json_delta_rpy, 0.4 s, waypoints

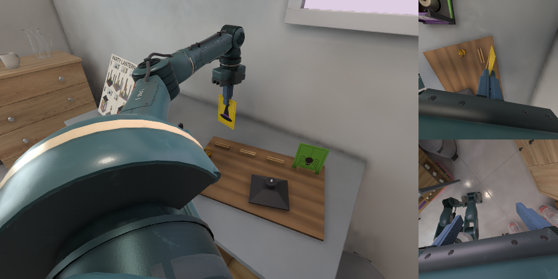R 270 -353 1143, 0 0 -100, 0 -100 0, 110. L 422 649 1000, -1 0 -100, 97 23 -1, 1. Base. Head 64 37. Camera 68 78 1330, 35 72 -60, 90 -44 0

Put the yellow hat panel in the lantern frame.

{"right": {"position": {"x": -0.1, "y": -0.1, "z": 0.0}}, "left": {"position": {"x": -55.9, "y": 76.0, "z": 19.4}, "rotation": {"roll": 0.0, "pitch": 0.2, "yaw": -25.4}, "grip": 0.00}, "head": {"pan": -0.1, "tilt": 0.0}}
